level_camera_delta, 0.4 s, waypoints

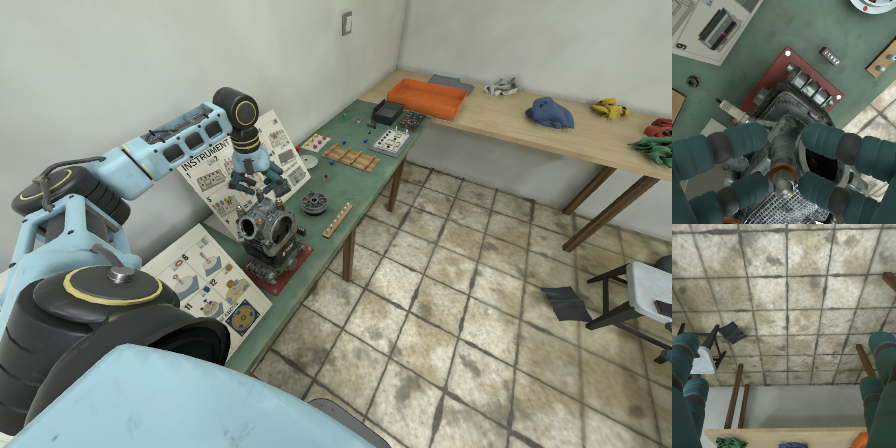R 481 328 57, 17 94 29, -85 0 52, 112, tips 19 -66 131, 19 66 131, -19 66 131, -19 -66 131. L -202 444 504, 0 100 0, 99 0 13, 18, tips 19 17 109, 19 -17 109, -19 -18 109, -19 17 109. Base. Head 31 49. Camera 1466, 0 75 66, 100 0 0

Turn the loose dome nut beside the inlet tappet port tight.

R500500500t500500500i500500500m500500500r500500500 L498501500500489500499t500497500i500503500m500502500r500498500 B500500500
